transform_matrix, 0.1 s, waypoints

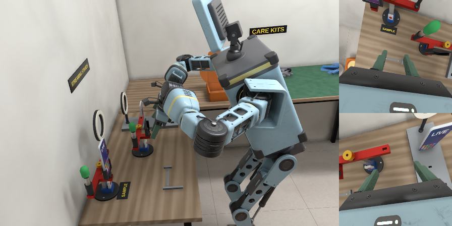R 503 -161 967, 60 0 -80, 0 -100 0, 97. L 474 225 1066, 45 0 -89, 0 -100 0, 46. Base. Camera 342 1261 1703, 5 -88 -47, -100 -1 -9
right matrix: 0.804 0.005 0.595 0.503 0.006 -1.000 -0.001 -0.161 0.595 0.004 -0.804 0.967; gripper: 0.097
left matrix: 0.891 0.003 0.455 0.474 0.005 -1.000 -0.002 0.225 0.455 0.004 -0.891 1.066; gripper: 0.046
base: 0.000 0.000 0.000

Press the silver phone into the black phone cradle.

right matrix: 0.724 0.006 0.690 0.544 0.007 -1.000 0.001 -0.291 0.690 0.004 -0.724 0.927
left matrix: 0.889 0.002 0.457 0.473 0.003 -1.000 -0.001 0.225 0.457 0.002 -0.889 1.065
